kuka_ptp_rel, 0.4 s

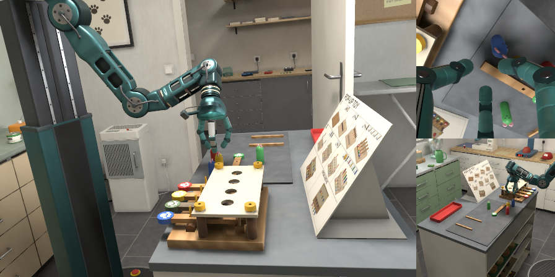R joints -30 24 91 -43 -111 -104, 478 150 136, 0 1 -100, -44 90 1, 36, tips 0 -26 153, 23 13 153, -23 13 152. Torso joints 768. Base. Camera 1058 -725 466, -55 79 -28, 83 54 -10

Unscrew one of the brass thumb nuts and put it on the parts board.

PTP_REL {A1 10.70, A2 7.11, A3 -12.23, A4 0.08, A5 -0.92, A6 8.70}
